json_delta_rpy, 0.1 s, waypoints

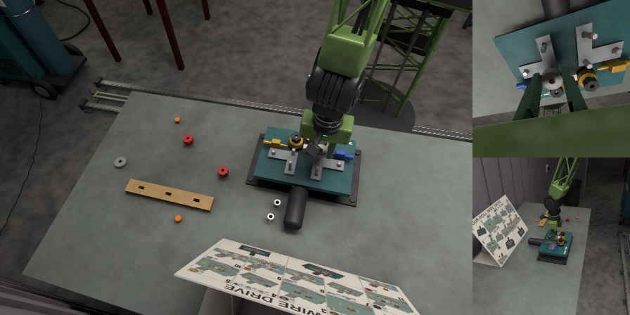R 821 78 948, 0 0 -100, 36 -93 0, 35. Base. Camera 1264 229 1648, -38 -39 -84, -60 79 -10

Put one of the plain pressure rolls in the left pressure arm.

{"arm": {"position": {"x": 0.1, "y": 0.2, "z": -7.8}, "rotation": {"roll": 0.0, "pitch": 0.0, "yaw": -0.6}, "grip": 0.22}, "base": {"forward": 0.1, "left": -0.3, "turn_left": 0.0}}
